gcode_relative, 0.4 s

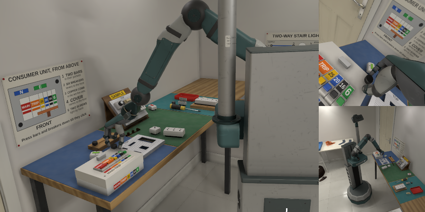R 94 605 81, -15 5 -99, 29 96 1, 21, tips 16 21 124, 15 72 126, 6 43 74. Base. Camera -953 240 586, 94 15 -31, 14 -99 -6

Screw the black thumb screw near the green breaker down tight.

G91 G1 X-2.3 Y-0.8 Z0.2 A-5.7 B-20.6 C30.4 S20.0
M100 (thumb) -0.5 1.2 0.3
